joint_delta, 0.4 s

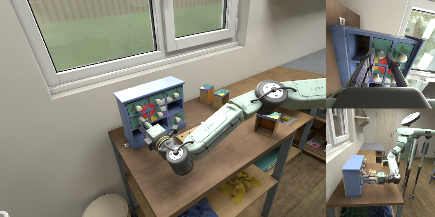R joints -32 94 -122 44 27 -90 9, 892 452 135, 94 -33 0, 5 15 99, 30. Torso joints 570. Base. Camera 425 839 528, 59 -65 -48, -77 -63 -10

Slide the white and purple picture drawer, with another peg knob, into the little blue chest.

R528528553612544420513500 B500500500
